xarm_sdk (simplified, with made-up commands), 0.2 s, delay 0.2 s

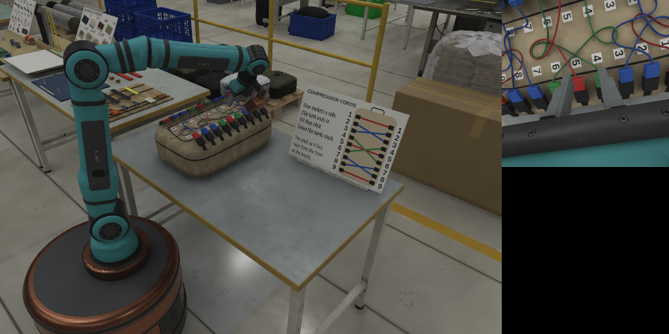R 614 91 242, -21 47 -86, 92 39 -1, 34. Camera 107 -1217 884, 34 76 -56, 91 -41 0
arm.set_servo_cartesian([613.7, 90.8, 242.2, -179.5, -30.7, 112.8])
arm.set_gripper_position(262)

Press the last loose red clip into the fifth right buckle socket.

arm.set_servo_cartesian([649.9, 188.2, 314.6, -179.5, -20.7, 112.9])
